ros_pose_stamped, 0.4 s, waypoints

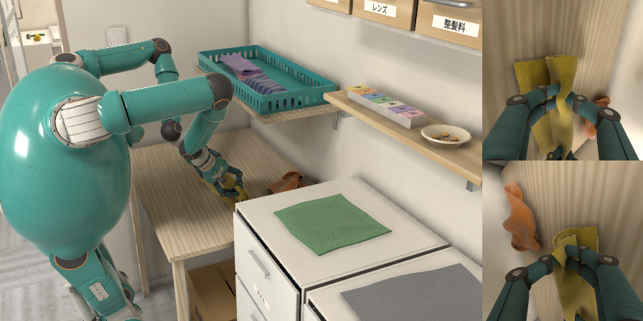R 475 -46 53, 64 2 -77, -77 1 -64, 4, tips 0 -11 144, 12 11 145, -12 10 145. L 461 111 51, 64 -3 -77, 77 0 64, 5, tips 0 11 144, 12 -11 145, -12 -11 145. Base. Camera -68 -1414 868, 34 83 -43, 92 -39 -3
right_pose: {position: {x: 0.4750, y: -0.0456, z: 0.0526}, orientation: {x: -0.665, y: 0.664, z: -0.233, w: 0.251}}
right_gripper: {position: 0.0043}
right_thumb: {thumb_x: 0.0000, thumb_y: -0.0109, thumb_z: 0.1443}
right_index: {index_x: 0.0115, index_y: 0.0107, index_z: 0.1448}
right_middle: {middle_x: -0.0115, middle_y: 0.0103, middle_z: 0.1447}
left_pose: {position: {x: 0.4611, y: 0.1106, z: 0.0508}, orientation: {x: 0.667, y: 0.663, z: 0.230, w: 0.250}}
left_gripper: {position: 0.0051}
left_thumb: {thumb_x: 0.0000, thumb_y: 0.0112, thumb_z: 0.1440}
left_index: {index_x: 0.0115, index_y: -0.0107, index_z: 0.1448}
left_middle: {middle_x: -0.0115, middle_y: -0.0115, middle_z: 0.1450}
base: {forward: 0.0000, left: 0.0000, turn_left: 0.000}

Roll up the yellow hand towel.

right_pose: {position: {x: 0.4764, y: -0.0451, z: 0.0558}, orientation: {x: -0.644, y: 0.639, z: -0.292, w: 0.305}}
right_gripper: {position: 0.0000}
right_thumb: {thumb_x: 0.0000, thumb_y: 0.0022, thumb_z: 0.1382}
right_index: {index_x: 0.0115, index_y: 0.0025, index_z: 0.1417}
right_middle: {middle_x: -0.0115, middle_y: 0.0016, middle_z: 0.1417}
left_pose: {position: {x: 0.4641, y: 0.1081, z: 0.0525}, orientation: {x: 0.645, y: 0.640, z: 0.286, w: 0.306}}
left_gripper: {position: 0.0005}
left_thumb: {thumb_x: 0.0000, thumb_y: -0.0009, thumb_z: 0.1385}
left_index: {index_x: 0.0115, index_y: -0.0017, index_z: 0.1418}
left_middle: {middle_x: -0.0115, middle_y: -0.0022, middle_z: 0.1420}
base: {forward: -0.0002, left: -0.0001, turn_left: 0.000}
